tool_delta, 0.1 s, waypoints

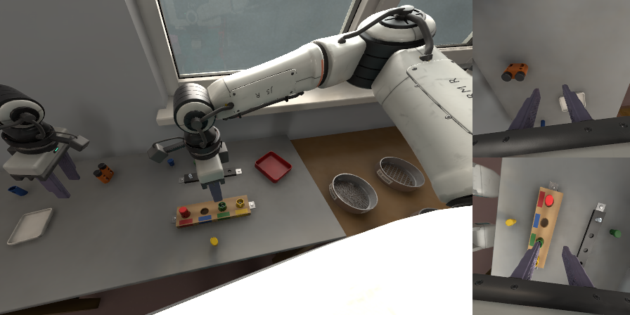R -59 399 225, 3 100 1, -28 0 96, 50. L -488 400 236, -32 94 -6, 18 0 -98, 50. Base. Camera 492, 0 76 65, 100 0 0

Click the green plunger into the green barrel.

R522579496499492474500 L500500500 B500500500
